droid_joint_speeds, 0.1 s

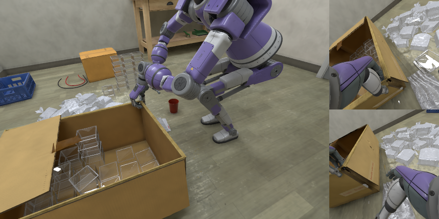R joints 78 63 -89 95 38 2 94, 463 -181 266, -12 78 -61, 93 -13 -35, 96, tips 15 -23 117, 21 117 118, 4 117 119, -13 117 115. L joints 84 13 -69 93 15 -91 79, 539 -22 322, -23 -4 -97, -95 -22 23, 11, tips 9 -29 125, 19 -54 123, 5 -55 123, -12 -54 121. Torso joints 9. Camera 561 787 841, -16 -80 -58, -97 23 -5

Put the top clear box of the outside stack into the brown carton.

[-0.03, 0.01, 0.03, 0.02, 0.00, -0.02, -0.01, 0.00, 0.000, 0.000, 0.000, 0.000, 0.000, 0.000, 0.000, 0.000, 0.000, 0.000, 0.000, 0.000, -0.09, 0.19, 0.02, 0.27, -0.01, -0.05, 0.02, 1.00, -0.011, 0.043, 0.032, 0.002, -0.018, 0.008, 0.000, 0.000, 0.000, 0.000, 0.000, 0.000, 0.000]
